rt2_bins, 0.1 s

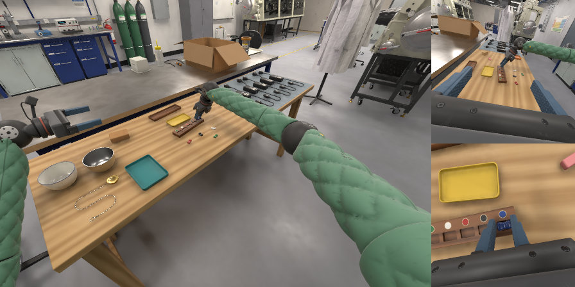R 1067 90 43, 29 37 -88, 80 -61 1, 27. L 726 451 251, 71 -69 -10, -70 -71 -4, 110. Camera 150 4 587, 77 -2 -64, -2 -100 0

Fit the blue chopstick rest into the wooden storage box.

0 128 128 127 128 128 128 203 128 128 128 128 128 128 0
